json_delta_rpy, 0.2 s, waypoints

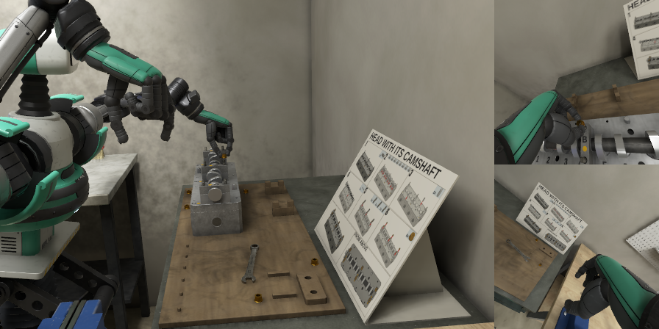R 348 -347 1215, 0 0 -100, 100 1 0, 30, tips 15 16 125, 15 78 126, 6 44 74, -10 40 66, -22 39 59. L 462 280 1030, 11 -14 -98, -92 -39 -5, 2, tips 15 -35 124, 16 -58 126, 7 -45 65, -10 -42 58, -21 -41 53. Base. Camera 466 -1036 1341, 5 97 -26, 100 -6 -5

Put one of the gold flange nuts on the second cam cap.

{"right": {"position": {"x": -0.1, "y": 0.0, "z": 0.0}, "thumb": {"thumb_x": 0.0, "thumb_y": 0.1, "thumb_z": 0.0}, "middle": {"middle_x": -0.1, "middle_y": 0.3, "middle_z": 0.2}, "ring": {"ring_x": 0.0, "ring_y": 0.0, "ring_z": 0.1}, "little": {"little_x": 0.2, "little_y": 0.0, "little_z": 0.0}}, "left": {"position": {"x": 0.1, "y": 0.0, "z": -1.8}, "grip": 0.00, "thumb": {"thumb_x": 0.8, "thumb_y": -7.1, "thumb_z": -2.0}, "index": {"index_x": 1.0, "index_y": 6.5, "index_z": -2.0}, "middle": {"middle_x": 0.0, "middle_y": 0.0, "middle_z": 0.2}, "ring": {"ring_x": -0.1, "ring_y": 0.0, "ring_z": -0.1}, "little": {"little_x": 0.3, "little_y": -0.5, "little_z": -0.5}}}
